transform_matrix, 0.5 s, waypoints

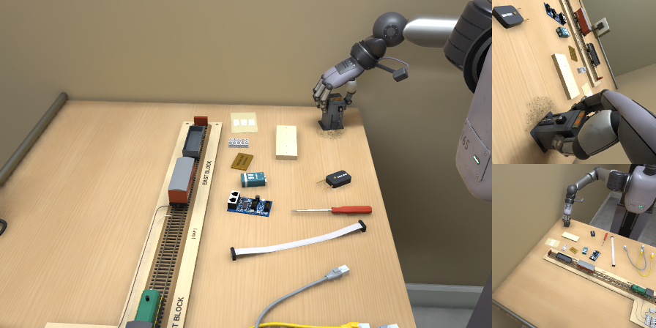R 242 -414 51, 5 -17 -98, 96 28 0, 33, tips 14 14 104, 18 60 105, 3 59 105, -11 58 102. Camera 406 530 581, 3 -81 -59, -100 -3 0
matrix: -0.277 0.959 0.053 0.242 0.945 0.282 -0.166 -0.414 -0.174 0.004 -0.985 0.051; gripper: 0.033; thumb: 0.014 0.014 0.104; index: 0.018 0.060 0.105; middle: 0.003 0.059 0.105; ring: -0.011 0.058 0.102

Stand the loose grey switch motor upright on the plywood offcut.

matrix: -0.396 0.915 0.074 0.253 0.902 0.402 -0.157 -0.402 -0.173 0.004 -0.985 0.081; gripper: 0.018; thumb: 0.014 0.031 0.101; index: 0.018 0.050 0.103; middle: 0.003 0.055 0.103; ring: -0.011 0.055 0.102
